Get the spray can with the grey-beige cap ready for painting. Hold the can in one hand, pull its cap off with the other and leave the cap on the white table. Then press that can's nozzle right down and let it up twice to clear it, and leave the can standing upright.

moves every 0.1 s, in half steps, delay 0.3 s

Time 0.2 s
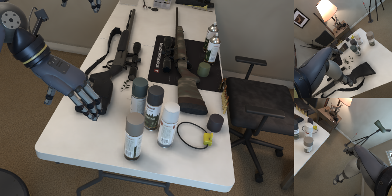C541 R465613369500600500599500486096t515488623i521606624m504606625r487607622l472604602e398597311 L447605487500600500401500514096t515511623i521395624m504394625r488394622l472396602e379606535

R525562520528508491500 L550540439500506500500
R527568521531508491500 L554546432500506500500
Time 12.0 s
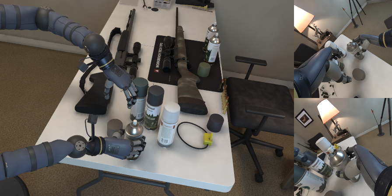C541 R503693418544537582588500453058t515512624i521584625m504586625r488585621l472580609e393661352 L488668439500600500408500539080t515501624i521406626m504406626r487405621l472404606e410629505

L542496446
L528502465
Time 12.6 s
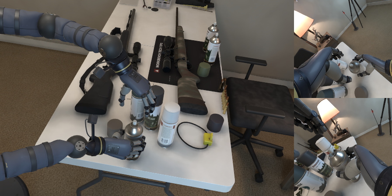C541 R503693418544537582588500453058t514511624i521584625m504585625r487585622l472580609e393660352 L503661420499600500408499539080t515501624i521406626m504406626r487405621l472404606e421624482

Lt501500500
Rt501540490m501486498 Lt520494501i501492498m500495500r500499500
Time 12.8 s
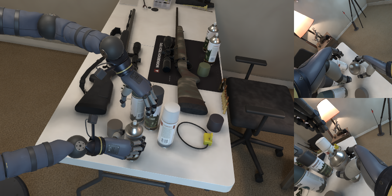C541 R503693418544538582588500453058t514511624i521584625m504585625r487585622l472580609e393660352 L503660419500600500408500539080t515501624i521406626m504406626r487405621l472404606e421624481

Lt546465495i503476491m500481499r500489499l499497499
Lt556438478i504465483m500460492r498475494l495489494
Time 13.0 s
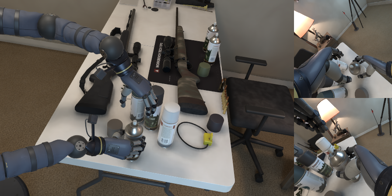C541 R503693418544538582588500453058t514511624i521584625m504585625r487585622l472580609e393660352 L503661419500600500408500539080t515501624i521406626m504406626r487405621l472404606e421624481

Lt535419459i504466479m500455483r497464487l492483489
Lt498426455i503476481m501467482r496464480l491480484
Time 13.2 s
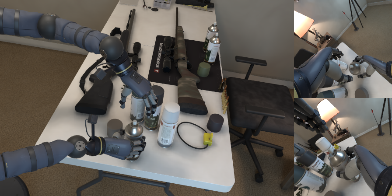C541 R503693418544538582588500453058t514511624i521584625m504585625r487585622l472580609e393660352 L503661419500600500408500539081t526498625i521401625m504403626r487404621l472404606e421624481

Lt481452469i502487488m501485489r498480487l492482483
Lt483479487i501494495m500494495r499494494l495488488
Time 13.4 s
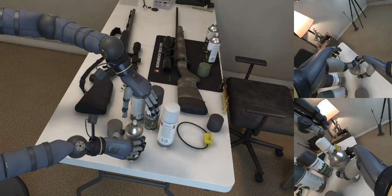C541 R503693418544538582588500453058t514511624i521584625m504585625r487585622l472580609e393660352 L503661419500600500408500539067t570458614i524377614m504376622r486387618l469398604e421624481

Lt493498501i496510511m500508506r500503502
Lt496514510i491542527m499548518r501525514l500506504
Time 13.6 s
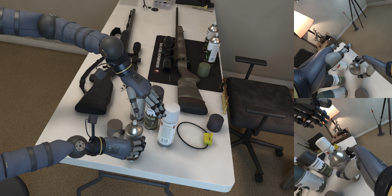C541 R503693418544538582588500453058t514511624i521584625m504585625r487585622l472580609e393660352 L503661419500600500408500539036t570409582i526362602m504355609r484363606l464386595e421624481

Rt502540489 Lt490529513i490573528m500591499r504574509l506546517
Lt478540507i495574514m502589467r506593472l515577496
